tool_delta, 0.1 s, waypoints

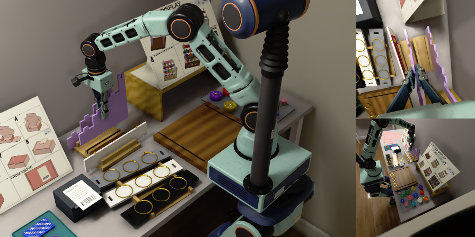R -286 1039 1396, 1 100 0, -74 0 67, 5. Base. Camera 1206, -1 61 79, 100 1 0

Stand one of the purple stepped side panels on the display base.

R477478465500500489495 B500500500
